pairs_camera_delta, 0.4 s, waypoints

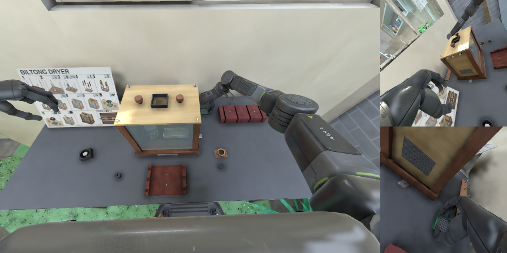R 81 -87 770, -1 55 84, -100 4 -3, 43, tips 15 17 124, 24 74 126, 6 75 125, -10 40 62, -21 39 56. L -460 -46 431, 16 43 89, -78 60 -15, 40, tips 15 -19 124, 24 -74 126, 6 -74 125, -10 -40 66, -22 -39 60. Base. Head -2 54. Camera 616, 0 -55 -84

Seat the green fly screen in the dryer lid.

R: position x=+0 y=-1 z=-2 grip=-15 thumb thumb_x=+0 thumb_y=+8 thumb_z=-1 index index_x=-1 index_y=-5 index_z=-1 middle middle_x=+0 middle_y=-5 middle_z=-1 ring ring_x=+0 ring_y=+0 ring_z=-4 little little_x=+0 little_y=+1 little_z=-3 | L: position x=+0 y=+0 z=+0 grip=-1 thumb thumb_x=+0 thumb_y=+0 thumb_z=+0 index index_x=+0 index_y=+0 index_z=+0 middle middle_x=+0 middle_y=+0 middle_z=+0 ring ring_x=+0 ring_y=+0 ring_z=+0 little little_x=+0 little_y=+0 little_z=+0 | base forward=+0 left=+0 turn_left=+0.0 | head pan=-0.1 tilt=+0.0
